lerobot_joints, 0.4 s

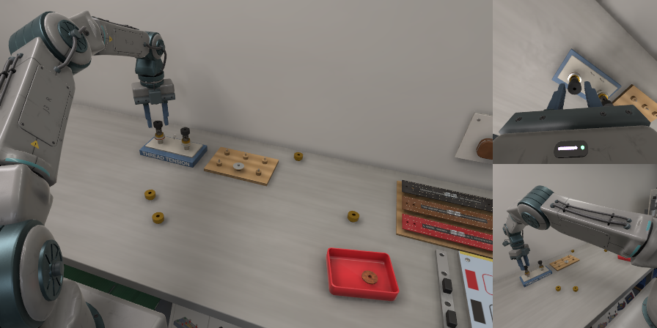R joints -32 65 -33 53 32 70 145, 711 215 920, 0 -1 -100, 64 -77 0, 36. Torso joints 558. Base. Camera -73 -326 1435, 77 26 -58, 33 -94 3
{"j1.pos": -31.8, "j2.pos": 65.5, "j3.pos": -33.0, "j4.pos": 52.6, "j5.pos": 31.5, "j6.pos": 69.6, "j7.pos": 144.8, "grip.pos": 33, "t1.pos": 557.8, "forward.pos": 0.0, "left.pos": 0.0, "turn_left.pos": 0.0}

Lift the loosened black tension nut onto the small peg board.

{"j1.pos": -31.7, "j2.pos": 65.5, "j3.pos": -32.9, "j4.pos": 52.4, "j5.pos": 31.4, "j6.pos": 69.6, "j7.pos": 144.6, "grip.pos": 17, "t1.pos": 557.8, "forward.pos": 0.0, "left.pos": 0.0, "turn_left.pos": 0.0}
